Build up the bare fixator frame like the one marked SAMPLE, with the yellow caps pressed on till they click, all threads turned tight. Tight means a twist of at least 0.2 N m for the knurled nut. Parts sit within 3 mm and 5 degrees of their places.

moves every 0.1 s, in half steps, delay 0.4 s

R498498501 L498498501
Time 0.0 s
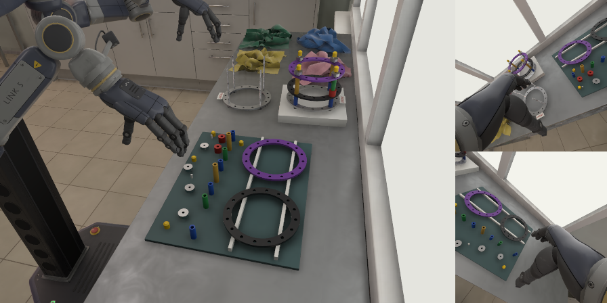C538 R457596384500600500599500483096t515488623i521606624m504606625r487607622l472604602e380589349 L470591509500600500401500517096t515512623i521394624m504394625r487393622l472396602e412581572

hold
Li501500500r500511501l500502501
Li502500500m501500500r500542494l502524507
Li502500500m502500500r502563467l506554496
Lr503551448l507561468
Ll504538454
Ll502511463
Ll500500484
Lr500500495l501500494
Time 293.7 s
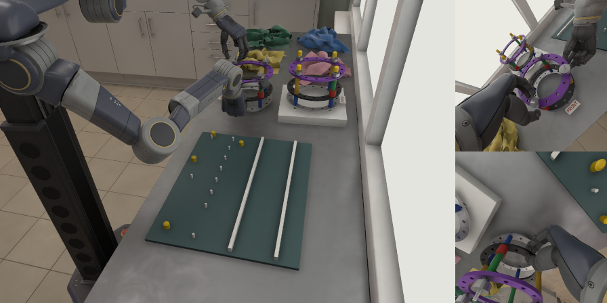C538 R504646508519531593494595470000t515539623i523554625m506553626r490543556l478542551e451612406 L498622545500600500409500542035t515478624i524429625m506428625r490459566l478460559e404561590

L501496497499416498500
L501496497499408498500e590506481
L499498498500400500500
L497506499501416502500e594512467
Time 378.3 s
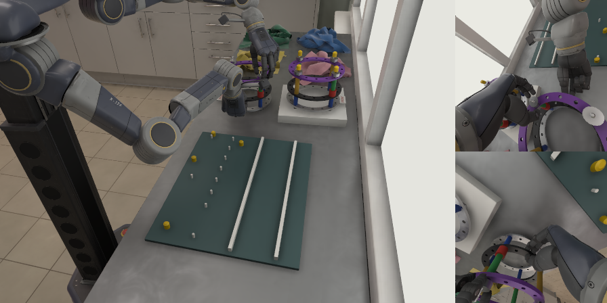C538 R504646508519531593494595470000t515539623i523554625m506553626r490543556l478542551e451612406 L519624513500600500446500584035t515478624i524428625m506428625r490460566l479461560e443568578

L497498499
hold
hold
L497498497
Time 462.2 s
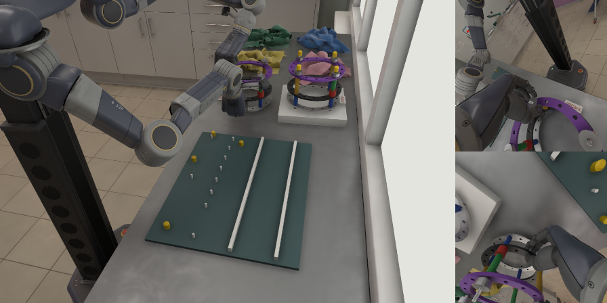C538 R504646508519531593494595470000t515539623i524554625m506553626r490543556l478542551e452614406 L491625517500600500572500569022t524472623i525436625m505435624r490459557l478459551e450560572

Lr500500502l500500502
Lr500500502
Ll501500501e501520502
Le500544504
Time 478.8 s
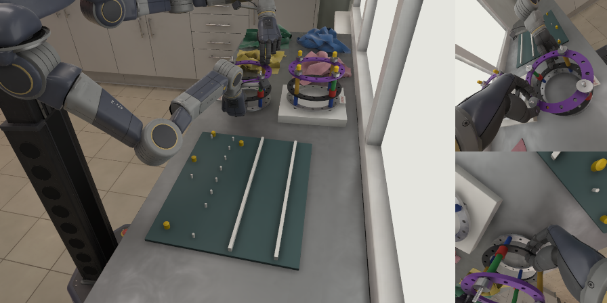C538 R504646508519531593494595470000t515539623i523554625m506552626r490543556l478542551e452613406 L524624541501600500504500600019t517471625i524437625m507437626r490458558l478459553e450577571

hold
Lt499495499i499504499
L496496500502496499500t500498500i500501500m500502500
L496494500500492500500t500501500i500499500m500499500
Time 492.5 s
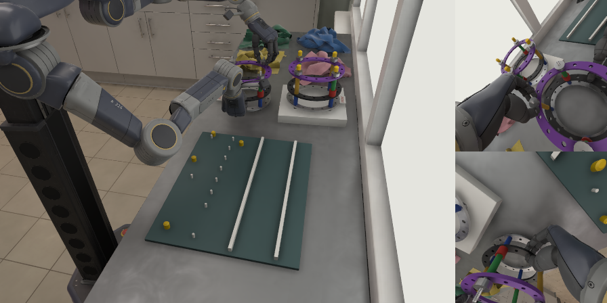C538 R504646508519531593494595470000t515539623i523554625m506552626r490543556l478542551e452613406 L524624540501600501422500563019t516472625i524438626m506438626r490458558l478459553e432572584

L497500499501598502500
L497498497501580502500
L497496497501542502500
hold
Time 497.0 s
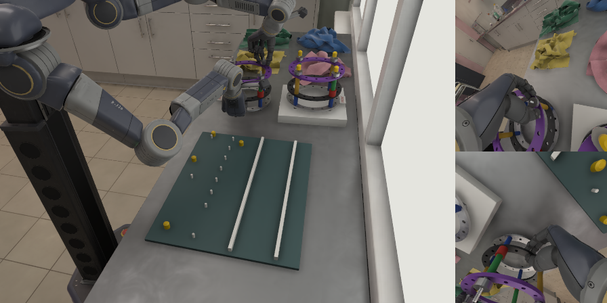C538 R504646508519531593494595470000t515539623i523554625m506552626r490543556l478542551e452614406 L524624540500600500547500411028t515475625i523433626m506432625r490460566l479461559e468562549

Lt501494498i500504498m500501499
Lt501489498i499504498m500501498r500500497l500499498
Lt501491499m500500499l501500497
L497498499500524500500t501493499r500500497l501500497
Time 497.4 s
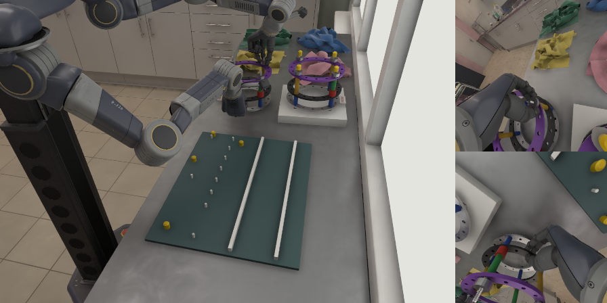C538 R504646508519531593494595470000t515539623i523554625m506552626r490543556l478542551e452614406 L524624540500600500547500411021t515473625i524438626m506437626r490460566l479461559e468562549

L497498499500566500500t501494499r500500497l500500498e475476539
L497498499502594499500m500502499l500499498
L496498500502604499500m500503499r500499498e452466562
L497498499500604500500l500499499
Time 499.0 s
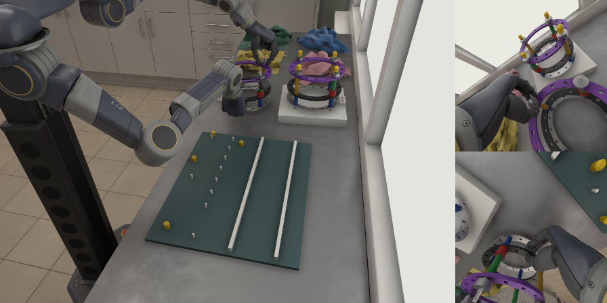C538 R504646508519531593494595470000t515539623i523553625m506552626r490543556l478542551e452614406 L524624540500600501400500510019t516471624i524438625m506437625r490459559l478459554e432559583

L500498500500582500500
L500498500499592503500
L499500498499598503500e586504446
L499500498500604500500
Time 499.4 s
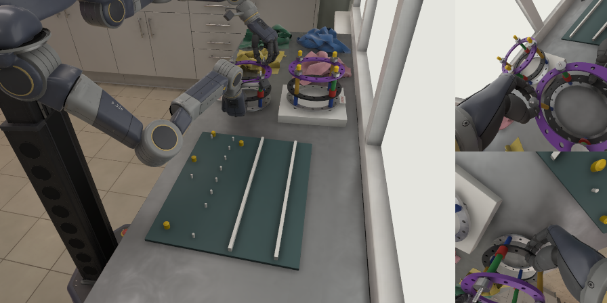C538 R504646508519531593494595470000t515539623i523554625m506552626r490543556l478542551e452614406 L524624540500600501420500559019t516471624i524438625m506437625r490459559l478459554e431570584

L499498498500602500500t497494498i499505499
L497500497501596502500
L497498497501572502500
L496498495501534502500
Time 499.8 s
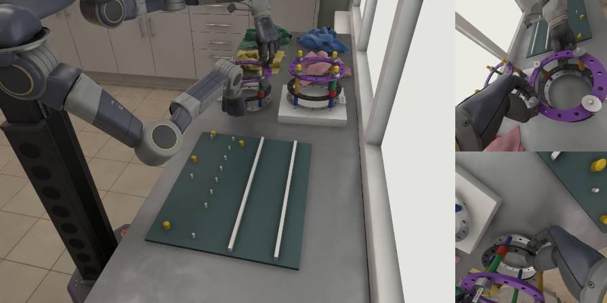C538 R504646508519531593494595470000t515539623i523554625m506553626r490543556l478542551e452614406 L524624541501600501477499597018t516470625i525437626m506437625r490458558l479459553e443577577

hold
hold
L495498498501500502500
hold
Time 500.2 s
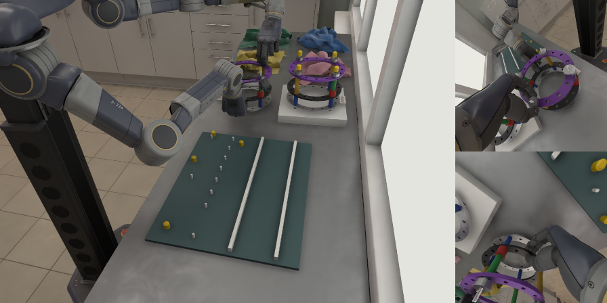C538 R504646508519531593494595470000t515539623i523553625m506552626r490543556l478542551e452614406 L525624540501600500537500593019t515470624i525437626m506436625r490458558l479459553e461573559

hold
Lt500497499i499503499m500502499
L495496498500498500500t500499500i500499500m500500501
L495494498500494500500t500501500i500498500m500498500
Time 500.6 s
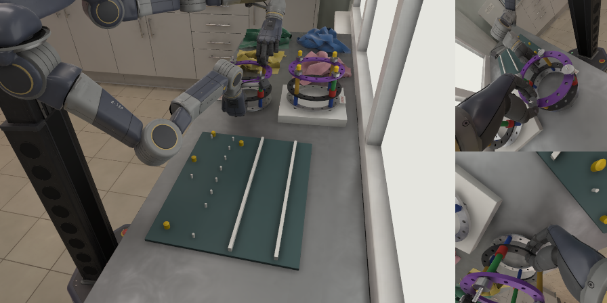C538 R504646508519531593494595470000t515539623i523554625m506552626r490543556l478542551e452614406 L525624540501600500538500593018t514470624i524438626m506436625r490458558l479459553e463573558

L495490498500488500500t500503500i500497500m500497500
L497486497500476500500t500504500i500497500m500496499e484492524
L497484497500462500500t500507500i500492500m500494500r500500502l500500502e471496538
L496488500500434500500t501505500l500500503
L496494500499408498500r500503504l500501503
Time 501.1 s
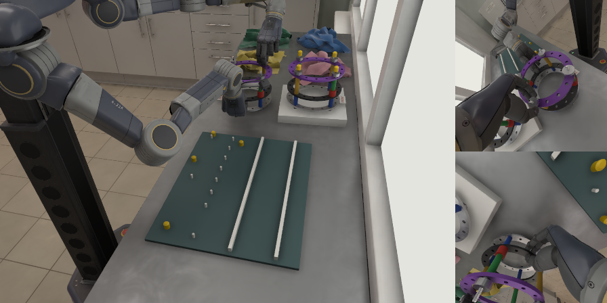C538 R504646508519531593494595470000t515539623i523553625m506552626r490543556l478542551e452614406 L525624540500600500536500593021t514471624i525436626m506435626r490458558l479459553e462573558

L495498498499396498500i499499499r500502504l500500503e408514574
L497498497499394498500r500501504l500500502
L498498494499400498500r500499503l500500502e427478544
L498498494499410498500r500500502e450452530
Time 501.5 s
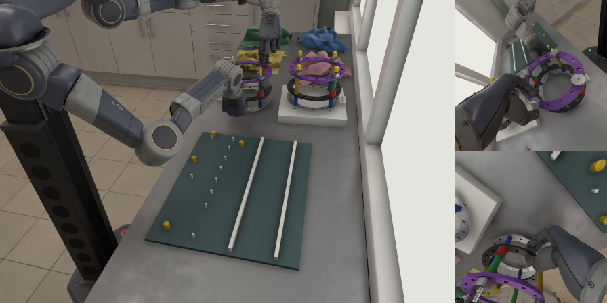C538 R504646508519531593494595470000t515539623i523553625m506552626r490543556l478542551e452614406 L525622540500600501505499600033t514477624i524429626m506429625r490458560l479460554e454573568

Re503498501 L497498497499418498500r500500502l500500501
L498498496497424499500l500500501
L499496498497428499500
L497500497500428500500e510472493
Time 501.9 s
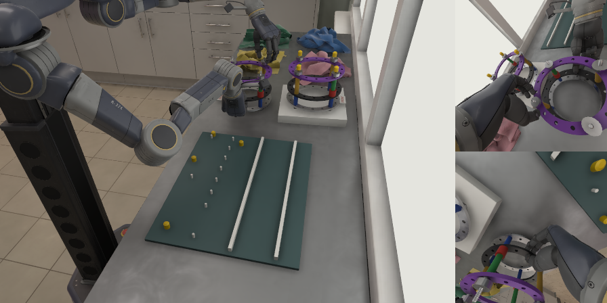C538 R504646508519531593494595470000t515539623i523554625m506552626r490543556l478542551e452614406 L524622540500600501433499575035t515478624i524428625m506428625r490460564l478460557e435573582

L497498497500426500500l501501501
L498498496499424498500
L499498498499414498500
L499498498500402500500e570486455
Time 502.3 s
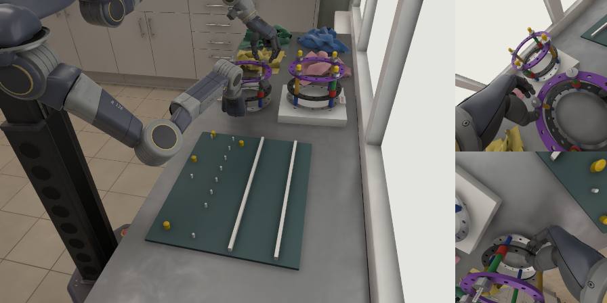C538 R504646508519531593494595470000t515539623i523554625m506552626r490543556l478542551e452614406 L524622540500600500403500525035t515478624i523428625m506428625r490460566l478460559e430558584

L499498498500394500500
L499498498500392500500e585504434
L499498498500390500500
L497498497500390500500e575518425
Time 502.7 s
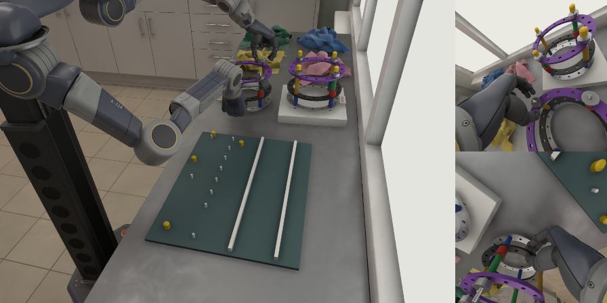C538 R504646508519531593494595470000t515539623i523554625m506552626r490543556l478542551e452613406 L524622540500600500406500467035t515478624i523428625m506428625r490460566l479461560e437555580

L496500495498392501500
L495500498498392501500e559524423
L494506496499410503500
L497512497501440502500
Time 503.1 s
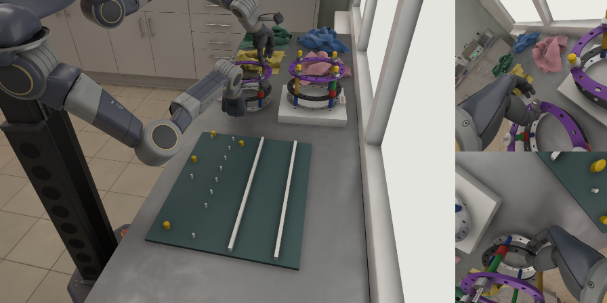C538 R504646508519531593494595470000t515539623i523554625m506552626r490543556l478542551e452613406 L525622541501600500458501409035t515478624i523428625m506428625r490460566l479461560e454555567

L497514497500468500500
hold
L496500500500498500500
hold
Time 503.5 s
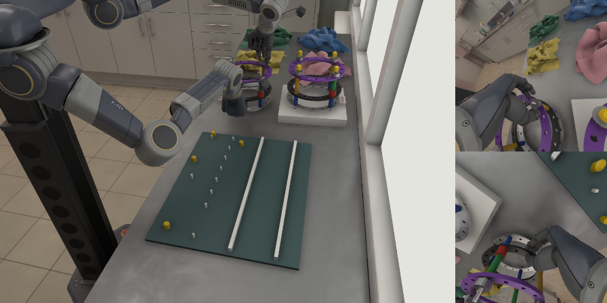C538 R504646508519531593494595470000t515539623i523553625m506552626r490543556l478542551e452614406 L525622540500600500533500406035t515478624i523428625m506428625r490460566l479461560e466560552

Lm501501500
Lt500495500i500504500m501505500
hold
Lm500505500
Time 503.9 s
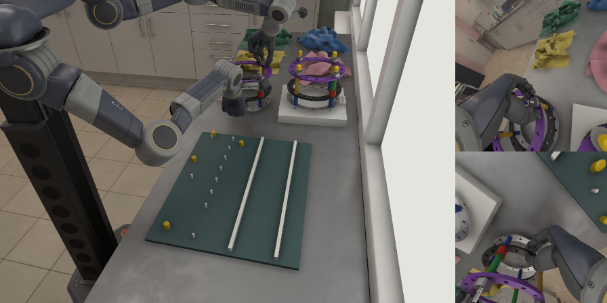C538 R504646508519531593494595470000t515539623i523554625m506552626r490543556l478542551e452614406 L524624540500600500547500412035t515478624i523428625m506428625r490460566l479461560e468563549

L497496497t500496500i500504500m500506500
Lt500501500
Li500504500m500506500
Li500504500m500501499
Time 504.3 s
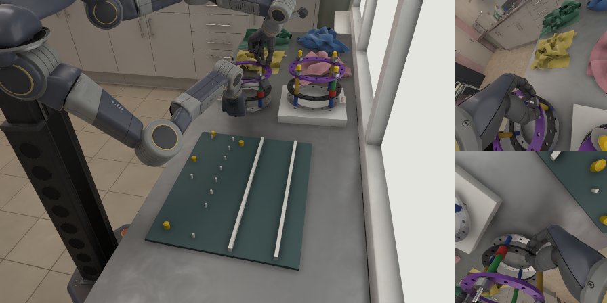C538 R504646508519531593494595470000t515539623i523554625m506552626r490543556l478542551e452614406 L524625540500600500547500412029t515475624i523431625m507432625r490460566l479461560e468563549

hold
Li500504500
Li500504500
Lt501497500i500499500
Lt501494499i500501499m499502499r500500498l500500498
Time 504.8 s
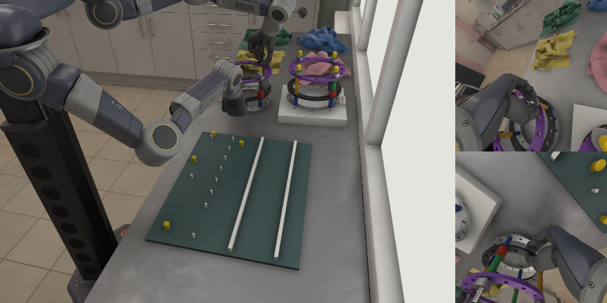C538 R504646508519531593494595470000t515539623i523554625m506552626r490543556l478542551e452614406 L524624540500600500547500412023t515475624i524437625m507437626r490460566l479461560e468563549

L499498498500528500500t501495499i500500499r500500497e492488512
L499498498500572500500t500496499i500502499l500500497
L496498500500598500500i499503500m500502500r500500497e461466558
L496498500502604499500l500499498
L497498499500604500500r500499498e443474565
L497498499500604500500t499496499i500503499m500502499r500499498l500499498
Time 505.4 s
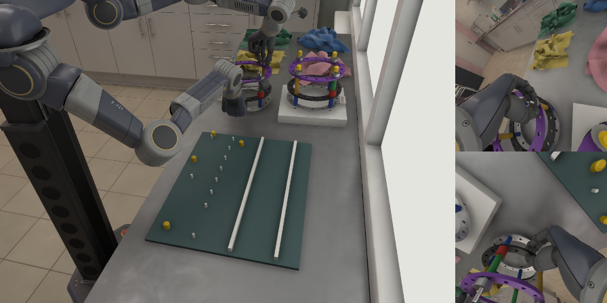C538 R504646508519531593494595470000t515539623i523554625m506552626r490543556l478542551e452614406 L525624540500600500539500408021t515473624i524437625m506437625r490460565l479461558e467562550

L495500498500606500500t498495499m500503499e425492569
L495500498500606500500t498494499r499499498l500499498e420520568
L497498497500598500500t498495499r499499498
L497498499499588498500i499504499
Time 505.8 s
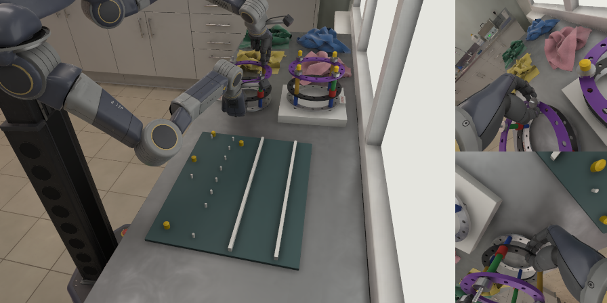C538 R504646508519531593494595470000t515539623i523554625m506552626r490543556l478542551e452613406 L525624540500600500464500407020t516473624i523438625m506438625r490459562l479460556e456555564

L497500499498582501500e450516530
L497498499498576501500
L499498498499572498500
L499498498497570499500
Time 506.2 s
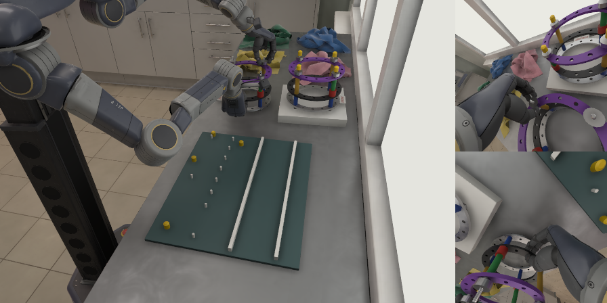C538 R504646508519531593494595470000t515539623i523554625m506552626r490543556l478542551e452613406 L524624540500600501409500459019t515472624i524438625m506438625r490458559l478459554e440556579

L498498501498570501500
L498498501500572500500
L499498498502576499500
L499500498502584499500
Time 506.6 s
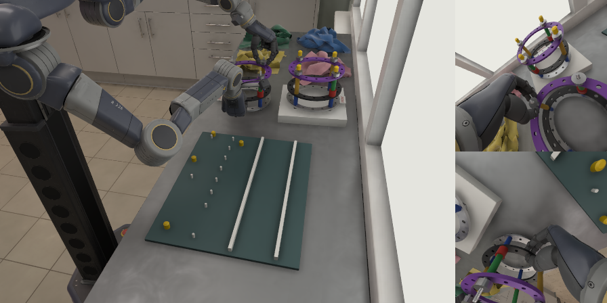C538 R504646508519531593494595470000t515539623i523554625m506552626r490543556l478542551e452614406 L524624540500600501402500517019t515472624i524438625m506438625r490458559l478459553e431561584

L498500501502592499500
L498500501502600499500e584506447
L497500499503604501500
L497498499503602501500
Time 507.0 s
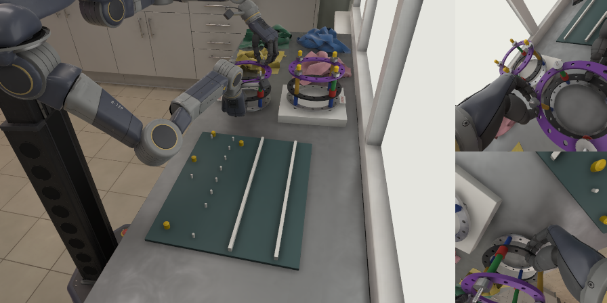C538 R504646508519531593494595470000t515539623i523554625m506552626r490543556l478542551e452614406 L524624540500600500425500566019t515473624i524438625m506439625r490458559l478459553e433574583

L498500501503596501500
L497498499503568501500t497495499r500500499
L497498499503530501500
L496498500503508501500
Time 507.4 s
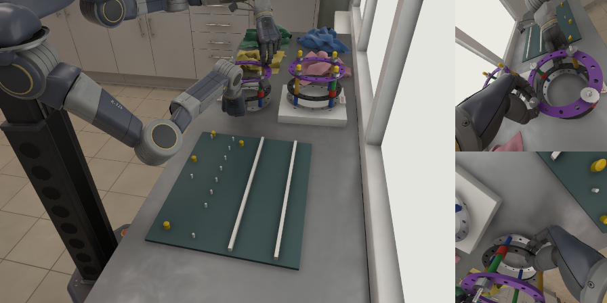C538 R504646508519531593494595470000t515539623i523554625m506552626r490543556l478542551e452613406 L524625540501600500489500599019t515472624i524438625m506439625r490458559l478459553e449576573

hold
Lt499496499
Lt500498500i500502500m500502500
L497498499502498499500t501500500i500499500m500501500
